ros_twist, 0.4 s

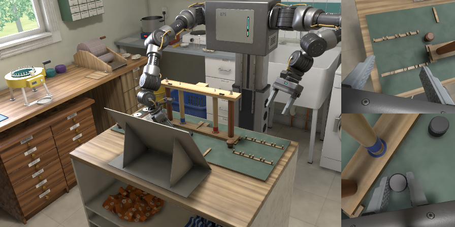R 575 -124 30, -37 36 -86, 70 72 1, 29. L 480 370 210, 48 -22 -85, -41 -91 1, 78. Base. Camera 1664 754 826, -69 -56 -46, -59 80 -8

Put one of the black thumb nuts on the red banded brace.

right_twist: {linear: {x: 0.004, y: -0.004, z: 0.023}, angular: {x: 0.00, y: 0.00, z: 0.00}}
right_gripper: {position: 0.000}
left_twist: {linear: {x: 0.000, y: 0.000, z: 0.000}, angular: {x: 0.00, y: 0.00, z: 0.00}}
left_gripper: {position: 0.078}
cmd_vel: {linear: {x: 0.000, y: 0.000}, angular: {z: 0.000}}
